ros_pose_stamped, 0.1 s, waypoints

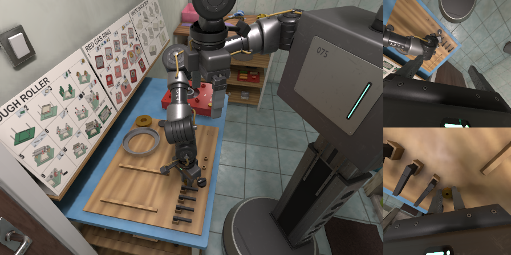R 476 -137 23, 0 0 -100, 39 -92 0, 23. L 455 -47 487, 0 0 -100, 0 100 0, 110. Base. Camera 621 331 779, -24 -69 -69, -94 33 0
right_pose: {position: {x: 0.4758, y: -0.1373, z: 0.0233}, orientation: {x: 0.980, y: 0.199, z: -0.002, w: 0.001}}
right_gripper: {position: 0.0235}
left_pose: {position: {x: 0.4548, y: -0.0472, z: 0.4867}, orientation: {x: 0.000, y: -1.000, z: 0.000, w: 0.000}}
left_gripper: {position: 0.1100}
base: {forward: 0.0000, left: 0.0000, turn_left: 0.000}

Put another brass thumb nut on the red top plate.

right_pose: {position: {x: 0.4751, y: -0.1373, z: 0.0686}, orientation: {x: 0.980, y: 0.198, z: -0.001, w: 0.001}}
right_gripper: {position: 0.0003}
base: {forward: 0.0000, left: -0.0001, turn_left: 0.001}
